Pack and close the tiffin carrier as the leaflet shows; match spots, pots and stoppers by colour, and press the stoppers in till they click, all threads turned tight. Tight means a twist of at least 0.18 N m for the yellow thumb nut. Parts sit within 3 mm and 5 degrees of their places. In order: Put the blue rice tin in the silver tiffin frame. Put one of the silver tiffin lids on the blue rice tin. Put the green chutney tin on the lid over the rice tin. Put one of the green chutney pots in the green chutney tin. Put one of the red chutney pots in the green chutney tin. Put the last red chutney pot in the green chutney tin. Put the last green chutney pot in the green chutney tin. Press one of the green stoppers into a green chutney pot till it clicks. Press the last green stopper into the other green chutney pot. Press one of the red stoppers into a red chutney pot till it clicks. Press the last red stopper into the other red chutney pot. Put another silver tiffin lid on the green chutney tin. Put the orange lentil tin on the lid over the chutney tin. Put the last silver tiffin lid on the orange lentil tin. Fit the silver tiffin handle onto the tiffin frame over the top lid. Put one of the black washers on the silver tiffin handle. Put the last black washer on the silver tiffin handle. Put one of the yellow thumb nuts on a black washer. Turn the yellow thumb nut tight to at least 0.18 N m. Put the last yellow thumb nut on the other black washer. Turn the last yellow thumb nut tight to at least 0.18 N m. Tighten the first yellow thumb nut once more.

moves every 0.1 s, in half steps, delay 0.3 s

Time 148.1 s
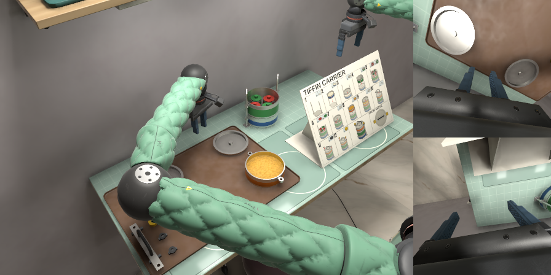C542 R633679571500600500422500438110e746645517 L478702484500600500438500421034e462635360

L423530432500520500500e486526451
L425532433500520500500e488528452
L431534435500518500500e490528459
L439540444499516502500e493528465
L458546460499512502500e496526482
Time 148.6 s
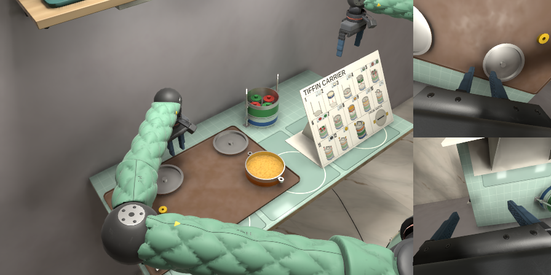C542 R633679571500600500422500438110e746645517 L458711466500600501425500434034e456642341

L476540478500506500500
L490528490
L498514496
hold
hold
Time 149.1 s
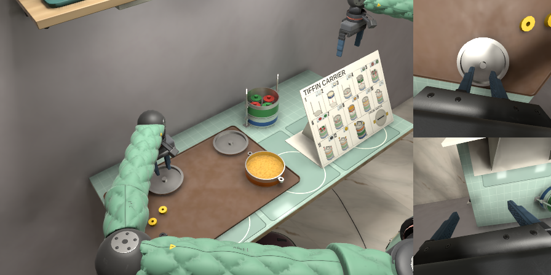C542 R633679571500600500422500438110e747645517 L446722456500600500418500443034e454648330

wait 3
L501498498
hold
hold
L500498497
hold
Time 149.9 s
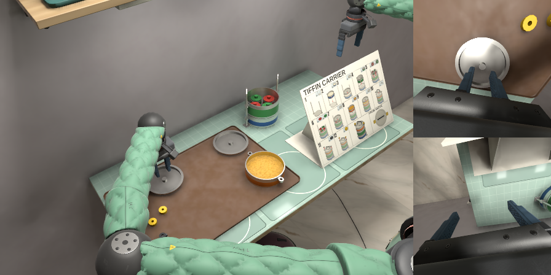C542 R633679571500600500422500438110e746645517 L446724456500600500418500443034e454648330

L500502497
L500516497
L498530496
L498536496
L498532496
L501520496
L501512496
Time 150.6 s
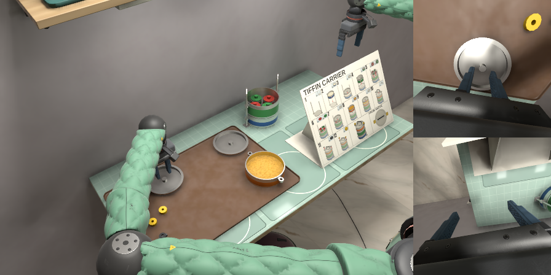C542 R633679571500600500422500438110e746645517 L446726456500600500418500443034e454650330

L500506497
L500502497500502500466
L501500498
L501500498500500500500
hold
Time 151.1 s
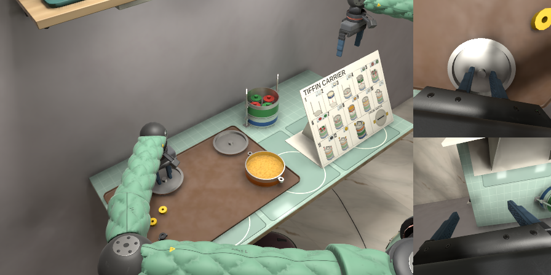C542 R633679571500600500422500438110e746645517 L445733455500600500418500443034e454653331

L500500497
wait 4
L506474502
L516450512e504480522
L538434530e506474544
L558434547e508474560
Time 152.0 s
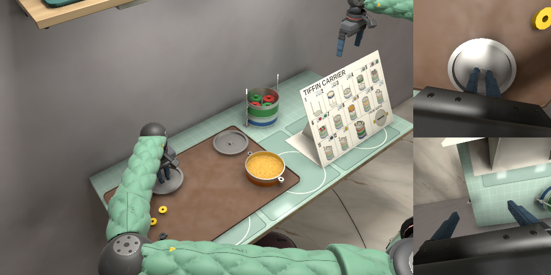C542 R633679571500600500422500438110e746645517 L446734456500600500418500443017e454653331

L568442556e511474570
L569450558
L571450559
L569452558
L571452559
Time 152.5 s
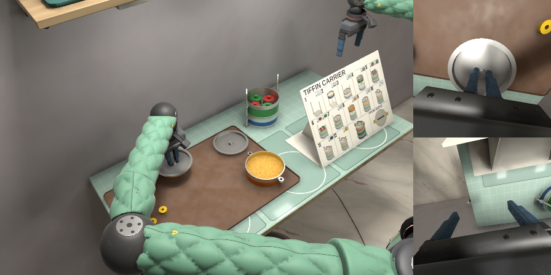C542 R634679571500600500422500438110e747645517 L457719465500600500418500443017e455645339

L573450560e525476582
L571452559
L571450559
L572452557
L569452558
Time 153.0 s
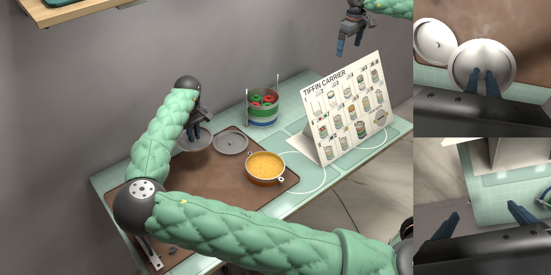C542 R633679571500600500422500438110e746645517 L475708481500600500418500443017e460639357

L571450559e539480582
L574450558e544476583
L571450559e546480583
L571452559e548488584
L569454558e550488581
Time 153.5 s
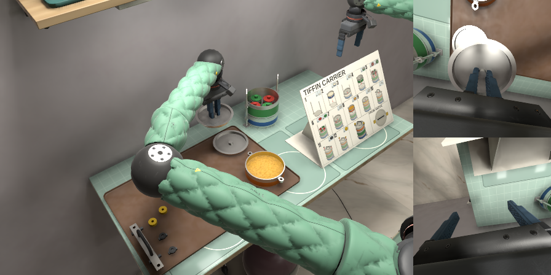C542 R633679571500600500422500438110e746645517 L496694499500600500418500443017e468632375

L571454559e556486583
L574452558e561488583
L572454557e561492579
L574456558e567492581
L573462560e572496581
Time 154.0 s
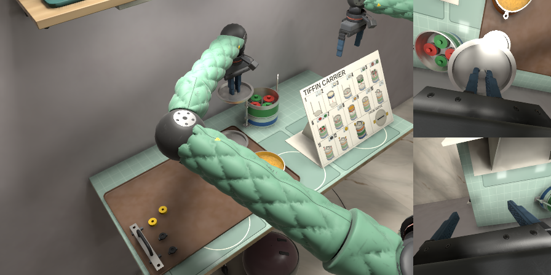C542 R633679571500600500422500438110e746644517 L516682517500600500418500443017e480625394

L571478559e573504580
L569498558
L546540536
L523578516
L503596502
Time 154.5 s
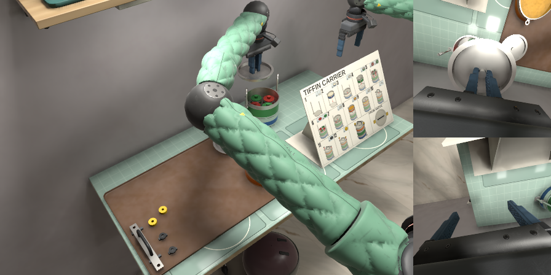C542 R633679571500600500422500438110e746644517 L536673534500600499418500443017e497620413

L500596497
L501580496
L502556497e509534519
L502532497e512524518
L501518496
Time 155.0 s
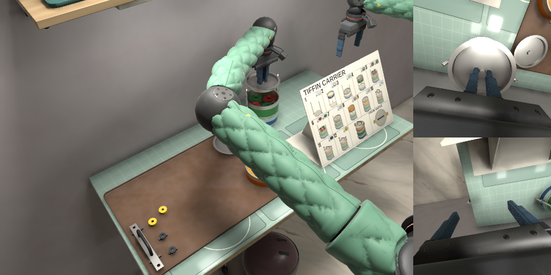C542 R633679571500600500422500438110e746644517 L543690540500600500418500443017e500631419

L498508496
hold
L500496497
hold
hold
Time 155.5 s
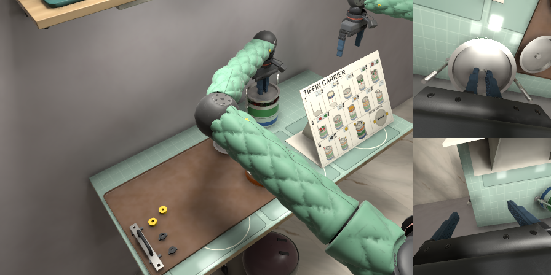C542 R634679571500600500422500438110e746645517 L543703540500600500418500443017e499635420

hold
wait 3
L502508497
L504522498
L501524498
L500514497
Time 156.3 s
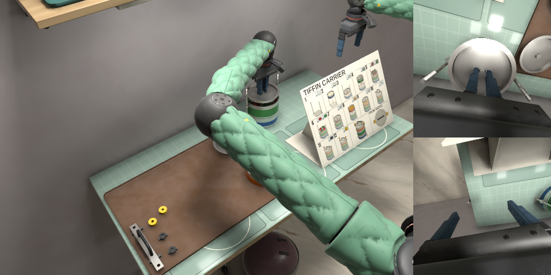C542 R633679571500600500422500438110e746645517 L543703540500600500418500443017e499635420

L500506497
L500502497
L500500497
L501500496
hold
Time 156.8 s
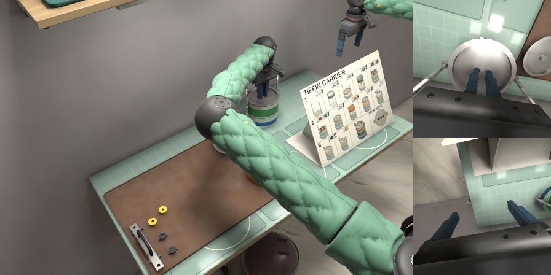C542 R633679571500600500422500438110e746645517 L543708540500600500418500443017e499638421

hold
L500496497
hold
L500496497500500500511
hold
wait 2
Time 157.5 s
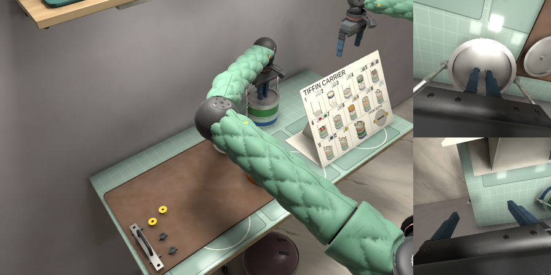C542 R633679571500600500422500438110e746645517 L543709540500600500418500443017e499639421

L501494496
L501474488
L500452476
L503442448
L507444421
L510452408e465470453
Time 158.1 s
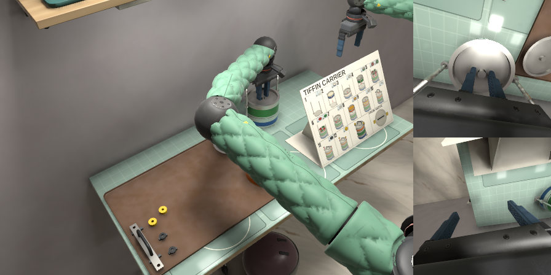C542 R633679571500600500422500438110e746645517 L543707539500600500418500443028e498638420

L509458403498498499500e465470450
L509462403
L510464404500498500488
L510466401
L510470401498500499500
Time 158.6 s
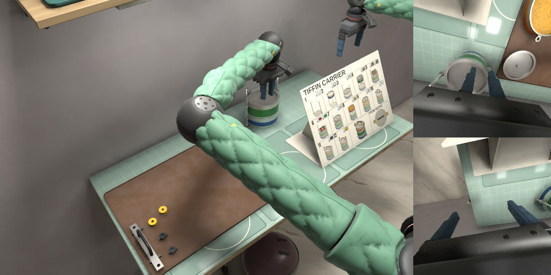C542 R633679571500600500422500438110e746644517 L545694519500600500418500443028e488627406

L510492404e471496452
L509520408e473506458
L508548414e473522466
L507566426498498499500e474534474
L506576433e477540481
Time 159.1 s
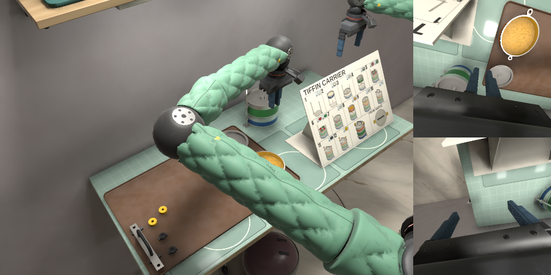C542 R633679571500600500422500438110e746644517 L548687493499600501418500442016e478621388

L506576437e479542485
L503570451e483540490
L505562466e490538503
L502548480e496534509
L500532490e497524508
